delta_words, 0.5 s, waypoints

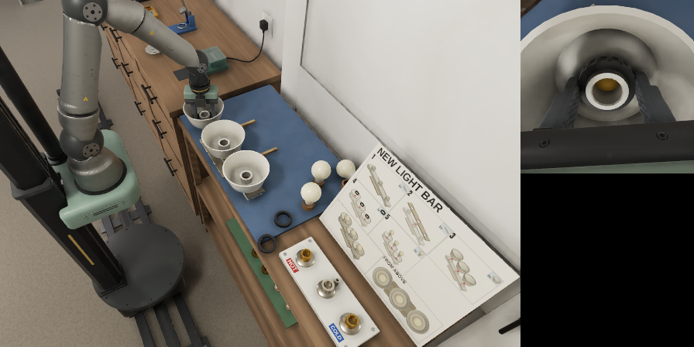R -195 897 979, 0 100 0, 100 0 1, 52. Base. Camera 953, 0 78 62, 100 -1 0

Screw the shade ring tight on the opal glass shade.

R down 1 cw 23 close 10
